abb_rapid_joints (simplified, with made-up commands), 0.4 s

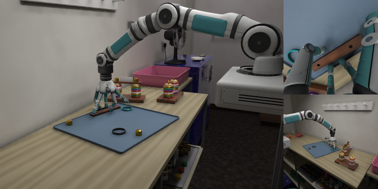R joints 6 70 55 0 55 8, 758 -77 25, 0 0 -100, 97 -25 0, 48, tips 0 -32 147, 113 -36 129, 19 26 146, -19 25 146, -113 -37 129. Torso joints 741. Base. Camera 36 965 443, 43 -86 -27, -89 -45 0
MoveAbsJ [6.3,69.5,54.9,-0.2,55.3,8.2], v10, fine, tool0;
g_MoveTo 47.6;
Set_thumb [0.0,-32.0,146.9];
Set_index [112.7,-36.3,129.0];
Set_middle [18.7,25.7,146.4];
Set_ring [-18.5,25.5,146.2];
Set_little [-112.9,-37.0,129.0];
Set_torso [740.7];
Set_base [0.0,0.0,0.0];

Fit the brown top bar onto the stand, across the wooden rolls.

MoveAbsJ [6.2,69.3,55.5,-0.2,55.2,8.2], v10, fine, tool0;
g_MoveTo 47.9;
Set_thumb [0.0,-32.4,146.1];
Set_index [113.0,-36.4,128.7];
Set_middle [18.9,25.7,146.4];
Set_ring [-18.7,25.5,146.3];
Set_little [-112.8,-37.0,129.1];
Set_base [0.0,-0.1,0.0];
